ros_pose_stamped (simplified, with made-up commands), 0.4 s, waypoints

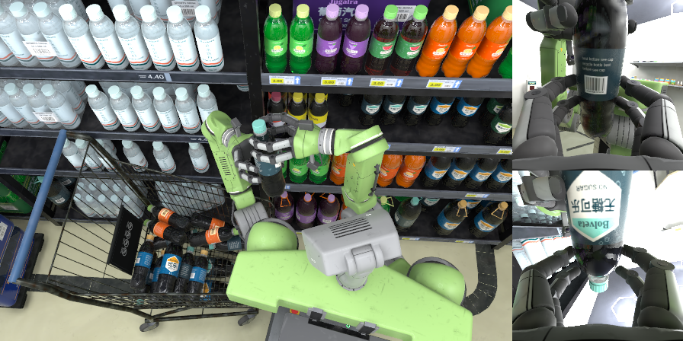R 287 278 1527, -1 97 -23, -96 5 26, 62, tips 19 -38 146, 18 40 146, -18 36 147, -18 -37 146. L 263 256 1427, -54 -77 34, -80 59 8, 56, tips 18 36 146, 18 -35 146, -18 -36 146, -18 36 146. Base. Camera -250 86 2432, 43 17 -88, 27 -96 -5
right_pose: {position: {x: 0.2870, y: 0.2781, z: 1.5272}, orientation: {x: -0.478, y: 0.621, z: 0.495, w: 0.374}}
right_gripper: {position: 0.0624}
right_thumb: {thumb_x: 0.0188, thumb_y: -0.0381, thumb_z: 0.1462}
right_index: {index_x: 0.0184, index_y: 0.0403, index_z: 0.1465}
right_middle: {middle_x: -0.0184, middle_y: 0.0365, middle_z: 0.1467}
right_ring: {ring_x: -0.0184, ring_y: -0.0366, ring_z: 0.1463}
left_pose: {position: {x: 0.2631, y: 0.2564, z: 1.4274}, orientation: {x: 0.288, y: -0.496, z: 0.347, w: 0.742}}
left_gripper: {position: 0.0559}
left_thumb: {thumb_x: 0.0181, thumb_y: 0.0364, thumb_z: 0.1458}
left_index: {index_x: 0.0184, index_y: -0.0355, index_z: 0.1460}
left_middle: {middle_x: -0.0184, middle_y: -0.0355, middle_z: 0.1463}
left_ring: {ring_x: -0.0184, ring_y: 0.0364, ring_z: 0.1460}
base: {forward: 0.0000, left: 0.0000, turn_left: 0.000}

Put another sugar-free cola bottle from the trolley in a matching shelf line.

right_pose: {position: {x: 0.2858, y: 0.2714, z: 1.5278}, orientation: {x: -0.474, y: 0.620, z: 0.497, w: 0.379}}
right_gripper: {position: 0.0592}
right_thumb: {thumb_x: 0.0188, thumb_y: -0.0378, thumb_z: 0.1461}
right_index: {index_x: 0.0184, index_y: 0.0385, index_z: 0.1465}
right_middle: {middle_x: -0.0184, middle_y: 0.0376, middle_z: 0.1467}
right_ring: {ring_x: -0.0184, ring_y: -0.0364, ring_z: 0.1464}
left_pose: {position: {x: 0.2627, y: 0.2559, z: 1.4284}, orientation: {x: 0.288, y: -0.496, z: 0.347, w: 0.742}}
left_gripper: {position: 0.0410}
left_thumb: {thumb_x: 0.0177, thumb_y: 0.0006, thumb_z: 0.1330}
left_index: {index_x: 0.0194, index_y: 0.0145, index_z: 0.1220}
left_middle: {middle_x: -0.0174, middle_y: 0.0155, middle_z: 0.1223}
left_ring: {ring_x: -0.0179, ring_y: -0.0145, ring_z: 0.1235}
